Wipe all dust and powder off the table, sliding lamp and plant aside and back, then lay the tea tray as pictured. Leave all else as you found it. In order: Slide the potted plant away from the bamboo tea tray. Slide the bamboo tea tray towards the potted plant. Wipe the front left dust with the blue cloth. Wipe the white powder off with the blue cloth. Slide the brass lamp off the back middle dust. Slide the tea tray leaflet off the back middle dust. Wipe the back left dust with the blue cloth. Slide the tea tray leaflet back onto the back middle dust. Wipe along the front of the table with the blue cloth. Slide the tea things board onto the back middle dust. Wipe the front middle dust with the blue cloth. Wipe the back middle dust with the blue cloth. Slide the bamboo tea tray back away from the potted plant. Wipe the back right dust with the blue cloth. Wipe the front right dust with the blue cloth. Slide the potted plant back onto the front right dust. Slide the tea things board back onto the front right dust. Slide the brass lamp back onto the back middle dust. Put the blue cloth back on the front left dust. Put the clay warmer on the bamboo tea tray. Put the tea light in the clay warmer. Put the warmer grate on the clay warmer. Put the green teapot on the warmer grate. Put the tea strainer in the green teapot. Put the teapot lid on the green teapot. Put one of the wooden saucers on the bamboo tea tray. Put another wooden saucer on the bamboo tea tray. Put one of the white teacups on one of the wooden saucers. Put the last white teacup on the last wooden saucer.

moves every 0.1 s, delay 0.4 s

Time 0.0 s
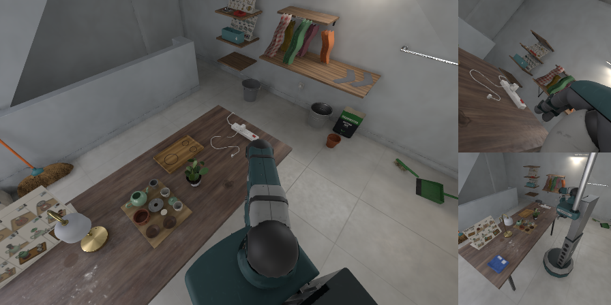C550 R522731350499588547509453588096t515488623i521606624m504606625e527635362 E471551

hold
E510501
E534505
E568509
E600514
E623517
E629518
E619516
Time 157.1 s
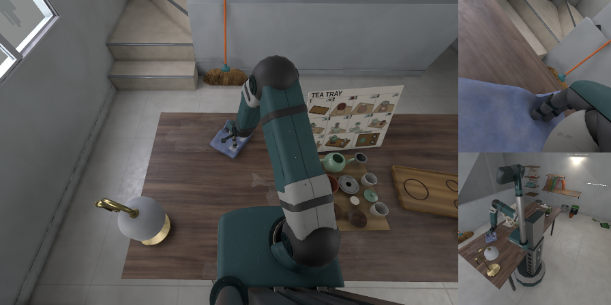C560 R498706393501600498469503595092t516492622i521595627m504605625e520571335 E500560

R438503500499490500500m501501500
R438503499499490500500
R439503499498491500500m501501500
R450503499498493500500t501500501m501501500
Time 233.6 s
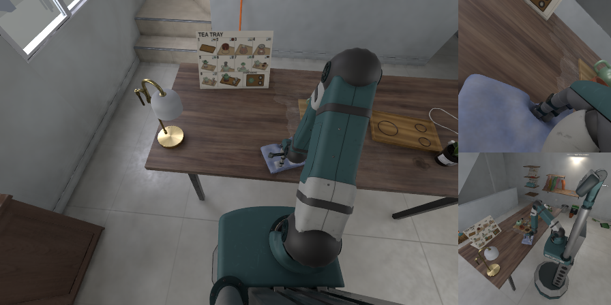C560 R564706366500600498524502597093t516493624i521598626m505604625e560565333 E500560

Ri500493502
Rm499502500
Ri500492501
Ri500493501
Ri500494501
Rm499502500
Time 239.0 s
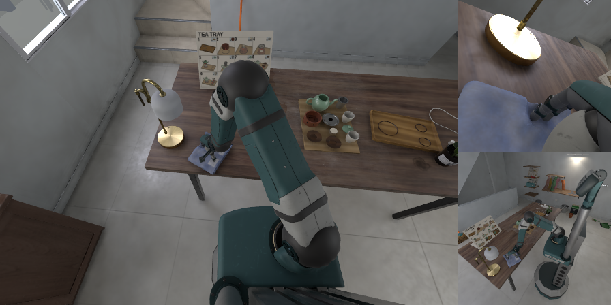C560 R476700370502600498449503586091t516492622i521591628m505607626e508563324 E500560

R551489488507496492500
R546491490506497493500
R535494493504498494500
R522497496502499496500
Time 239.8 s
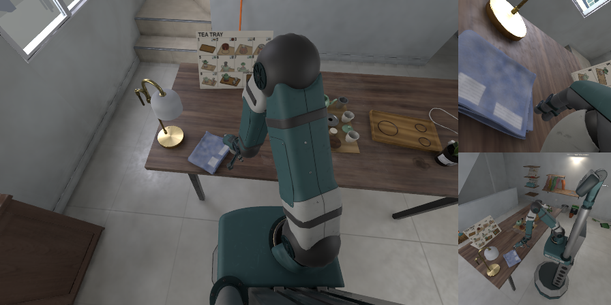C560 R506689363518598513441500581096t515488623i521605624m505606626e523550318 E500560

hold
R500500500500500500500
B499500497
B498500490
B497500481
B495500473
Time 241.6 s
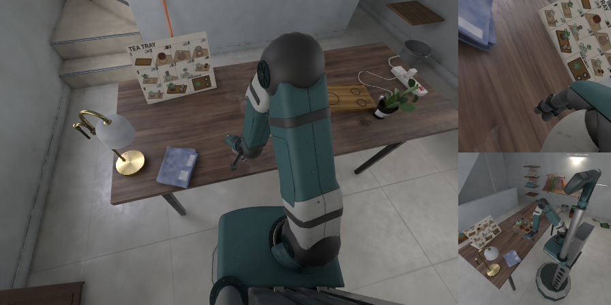C560 R508689363518597514441500581096t515488623i521605624m505606626e522550319 E500560

R501500500 B484501411
B484501412
B484501412
B484501413
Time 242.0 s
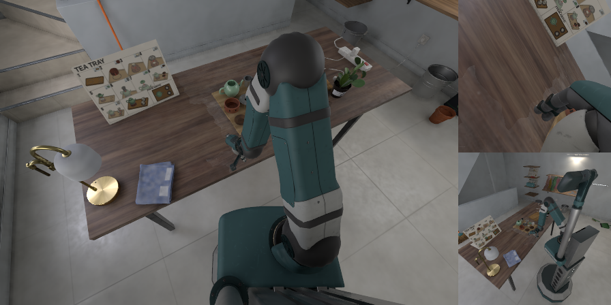C560 R508689363518597514441500581096t515488623i521605624m505606626e524550319 E500560

B484501416
B485501419
B486501423
B487501427
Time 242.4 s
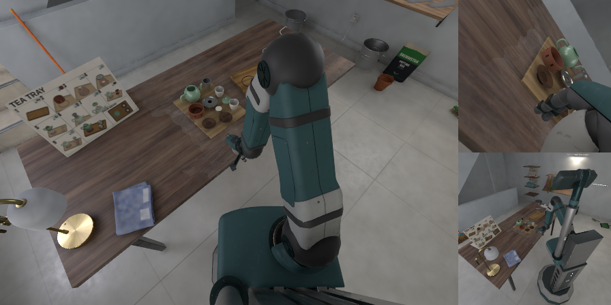C560 R508689363519597514441500581096t515488623i521605624m505606626e524550318 E500560

B487501433
B488501438
B490501445
R500500500 B492501452
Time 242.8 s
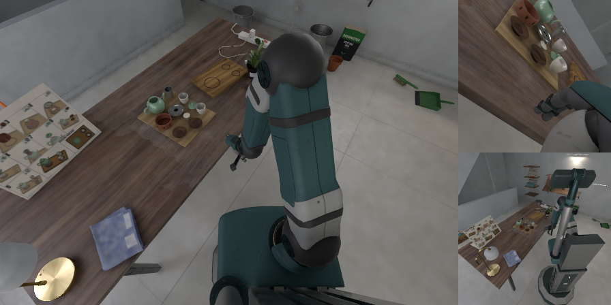C560 R508689363518597514441500581096t515488623i521605624m505606626e524550318 E500560

B492501460
R499500500 B493501468
B495501475
B497500483
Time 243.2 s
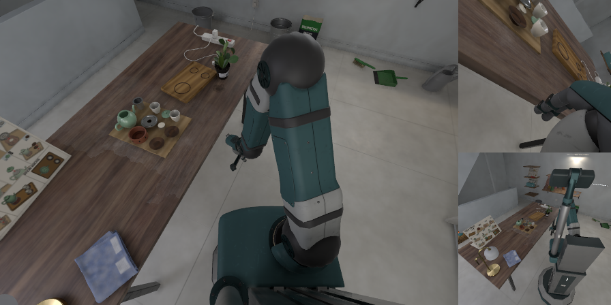C560 R508689363518597514441500581096t515488623i521605624m505606626e524550318 E500560

R500500501 B498500492
hold
hold
R500500500
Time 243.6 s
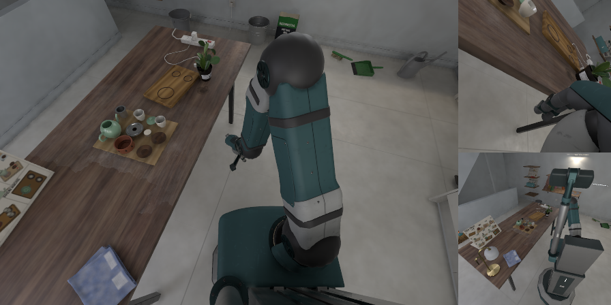C560 R507689363518597514441500581096t515488623i521605624m505606626e524550318 E500560

hold
hold
B502500500
B509500501
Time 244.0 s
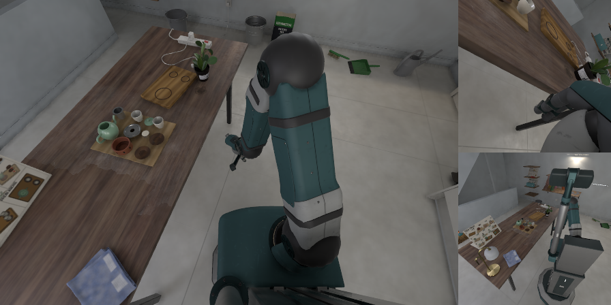C560 R507689363518597514441500581096t515488623i521605624m505606626e524550318 E500560

B519500502
B529500504
B538500505
B547500506
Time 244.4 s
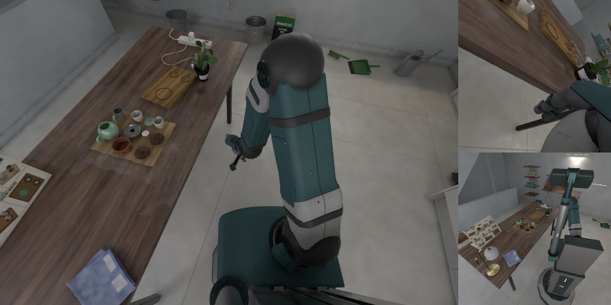C560 R507688363518597514441500581096t515488623i521605624m505606626e524550318 E500560

B554500507
B560501508
B565501509
B569501507
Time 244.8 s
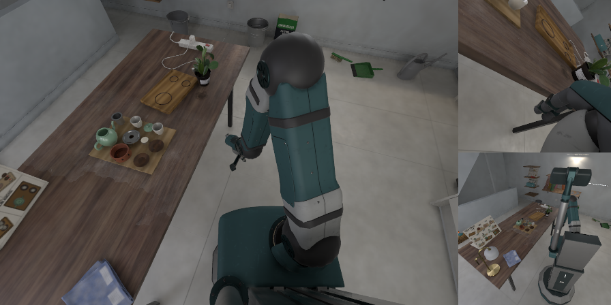C560 R507688363518597514441500581096t515488623i521605624m505606626e524550319 E500560

B570500506
B570500507
B569501509
B567501509
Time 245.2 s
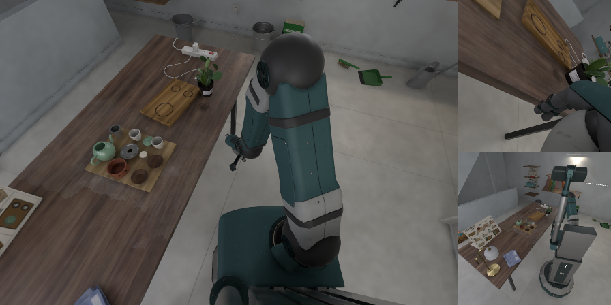C560 R507689363518597514441500581096t515488623i521605624m505606626e524550315 E500560

B563501507
B557500505
B550500505
B542500505
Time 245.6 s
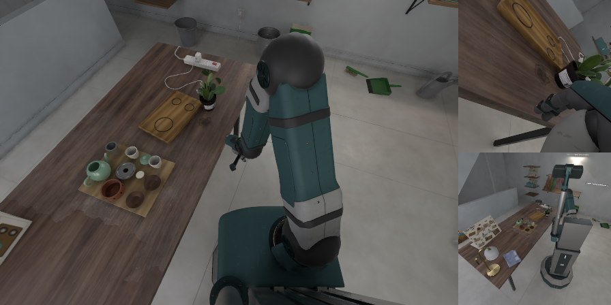C560 R507689363518597514441500581096t515488623i521605624m505606626e524550315 E500560

B533500505
B524500503
B514500501
B505500502
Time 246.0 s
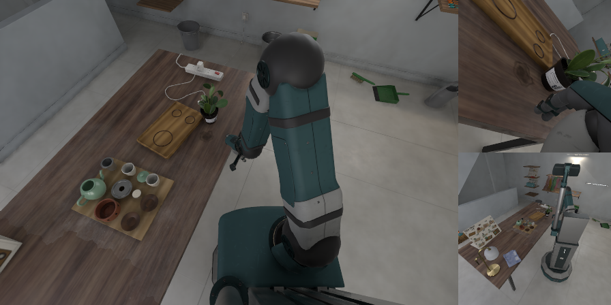C560 R507689363518597513441500581096t515488623i521605624m505606626e524550318 E500560

B500500506
B499500515
B498500524
B498500534
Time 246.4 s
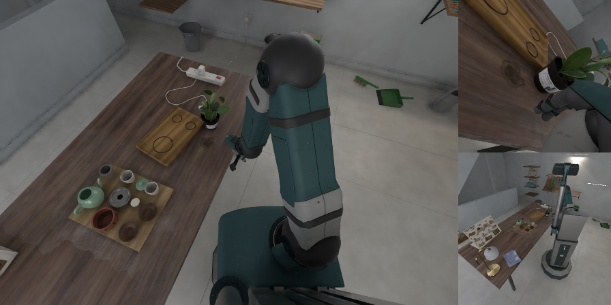C560 R507689363518597513441500581096t515488623i521605624m505606626e524550318 E500560

B498500542
R499500500 B498500550
R499500500 B497500557
B496500564
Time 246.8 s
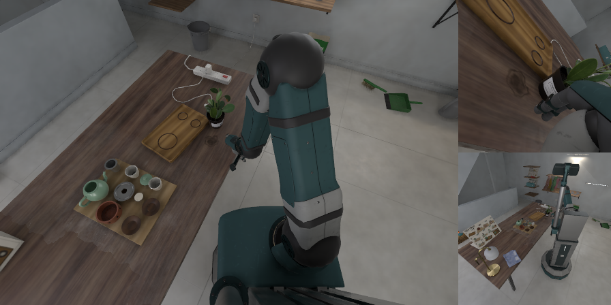C560 R507689363518597513441500581096t515488623i521605624m505606626e524550318 E500560

B496500569
B496500574
B496500578
B496500582
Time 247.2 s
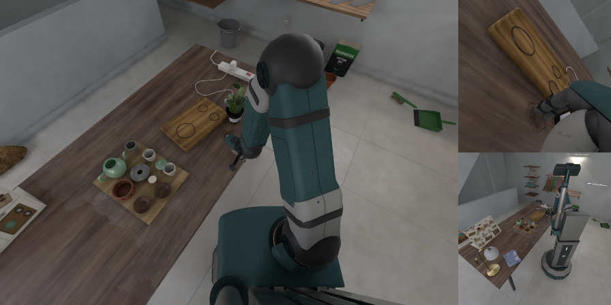C560 R507689363518597513441500580096t515488623i521605624m505606626e523550318 E500560

B496500584
R499500500 B496500584
B496500584
B496500584
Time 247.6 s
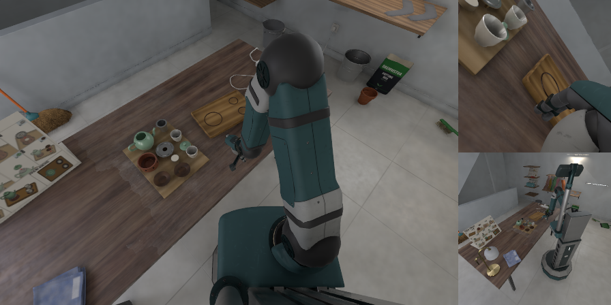C560 R507689363518597514441500581096t515488623i521605624m505606626e523550318 E500560

B496500582
B496500578
B496500573
B496500569
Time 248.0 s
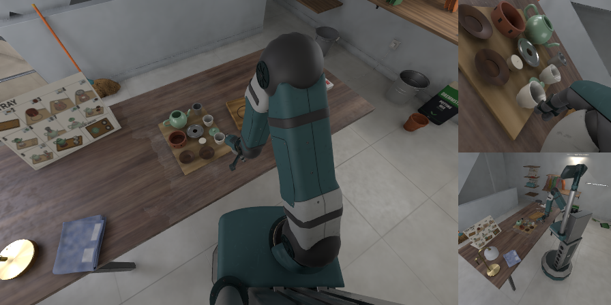C560 R507689363518597513441500580096t515488623i521605624m505606626e523550318 E500560

B496500563
R501500500 B497500557
B498500549
B498500540
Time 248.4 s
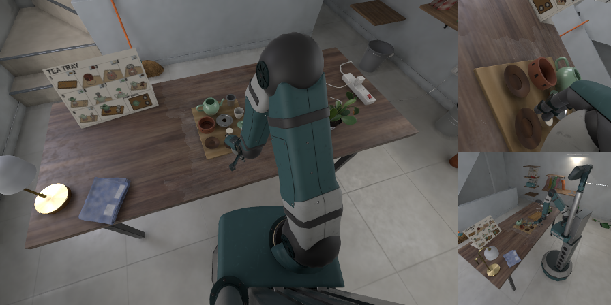C560 R507689363518597514441500580096t515488623i521605624m505606626e525550319 E500560

B498500532
B498500523
B499500514
R501500500
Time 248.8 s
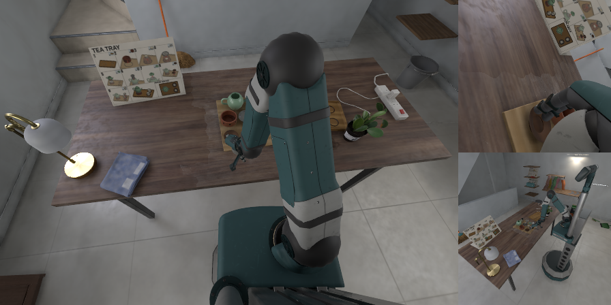C560 R507689363518597514441500581096t515488623i521605624m505606626e524550318 E500560

hold
hold
hold
R510501508500503500500 B500500500
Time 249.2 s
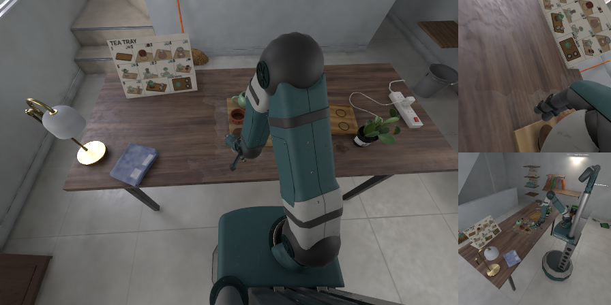C560 R507689363518597514441500581096t515488623i521605624m505606626e524550319 E500560

R521501516500507500500
R531502525500510500500
R538502529500511500500
R542502532500512500500
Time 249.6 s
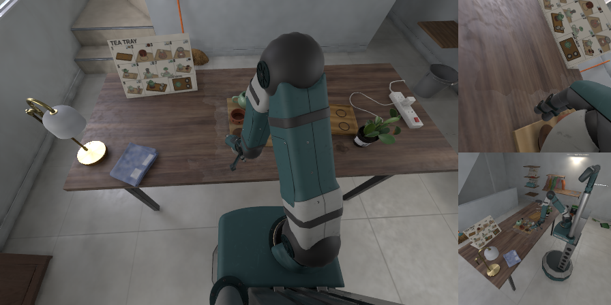C560 R509689364519597513442500582096t515488623i521605624m505606626e525550319 E500560

R543502533500512500500
R544502534500511500500
R544503533500510499500
R544502533501510499500
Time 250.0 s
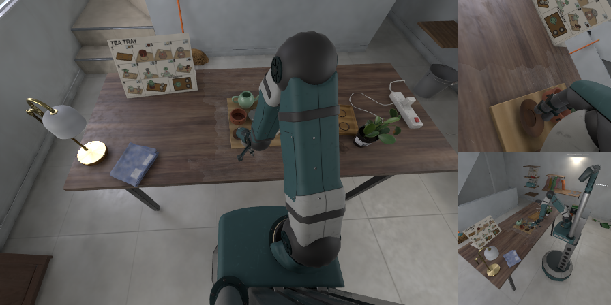C560 R523690375520597510456500590096t515488623i521605624m505606626e533552323 E500560

R544502532501510500500
R544502533500509500500
R544503533500508500500
R543502533501508500500
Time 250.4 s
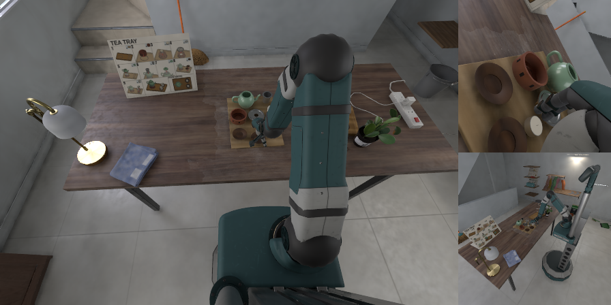C560 R541691389522597506470500595096t515488623i521605624m505606626e542556328 E500560

R543502532501507500500
R542502531500507499500
R540502529500506500500
R531501523501505500500
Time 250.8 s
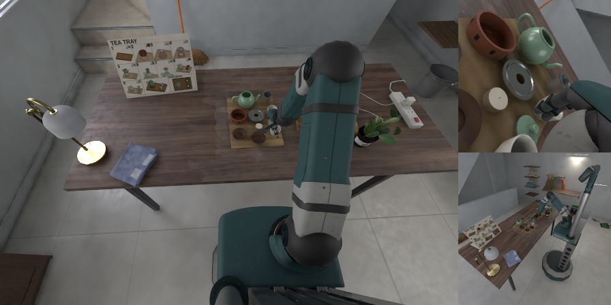C560 R558692403522597504483500599096t515488623i521605624m505606626e551562332 E500560

R521501515501503500500
R511500508
hold
hold
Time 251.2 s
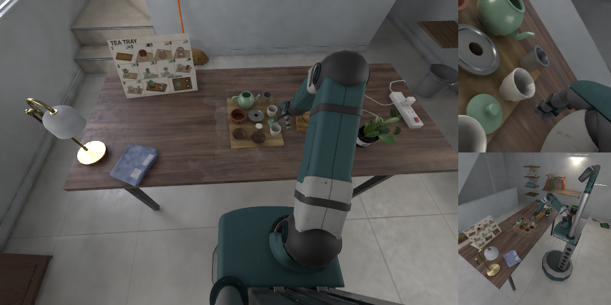C560 R574693415522597501492501600096t515488623i521605624m505606626e558569335 E500560

hold
Ri499501500m499499500
Ri498501500m499483499
R500500500500500500500i496500500m500454486
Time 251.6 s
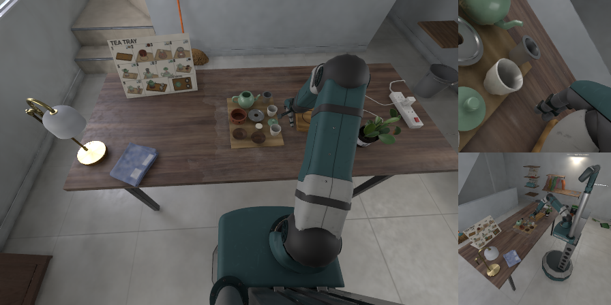C560 R577693417523597501493500600096t515488623i521605624m505606626e559570336 E500560

Ri495500500m502443461
Rm502460454
Rm502484465
hold
Rm500499495
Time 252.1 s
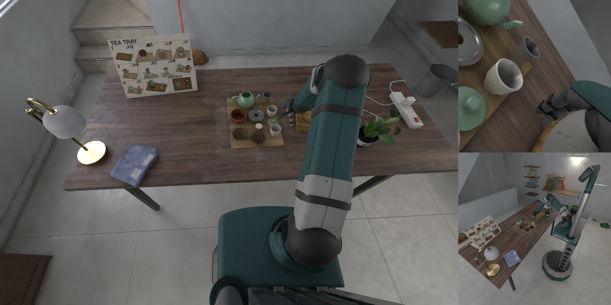C560 R577693417523597501493500600085t515488623i518605624m504572618e559570336 E500560

hold
hold
hold
hold
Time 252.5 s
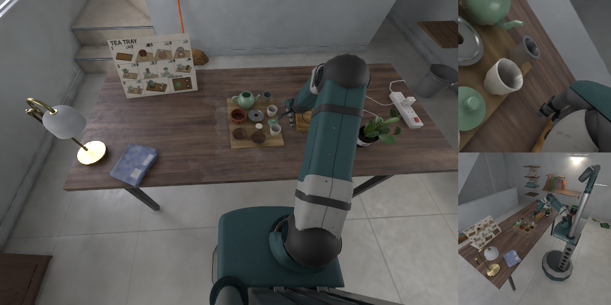C560 R577693417523597501493500600070t515488623i516604624m506544575e559570336 E500560

hold
R497510501
R493521501
R491528502500499501500
R490530502
R491526502500500501500
R493519502
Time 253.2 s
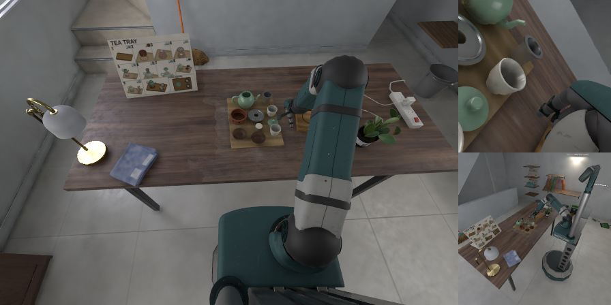C560 R576697417522597501493500600070t515488623i516604624m506544575e559573338 E500560

R496511500
R498503500
R494500500500500501500
R489500500
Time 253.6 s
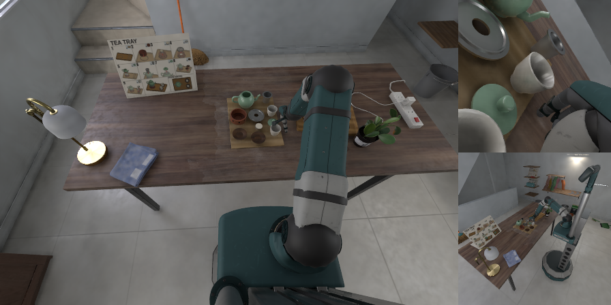C560 R572708418521598501492500600070t515488623i516604624m506544575e558582342 E500560

R486500500500499501500
R484500500500500502500i500502499
R476500500500500503500t501499500i501503499
R468499501500500504500i502504499
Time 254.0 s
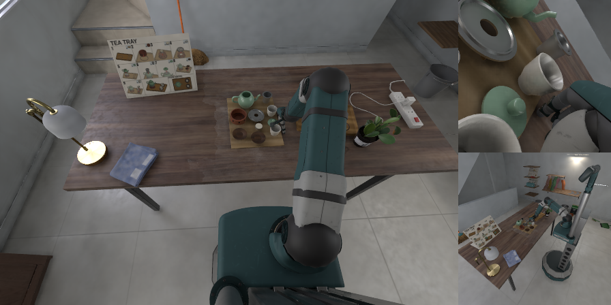C560 R570709418520598501492500600070t515488623i515604624m506544575e557582342 E500560

R463499502499500505500t502500500
R461500502499500505500i503505499
R460500502500500505500t502500500
R460500502500500505500i503503499
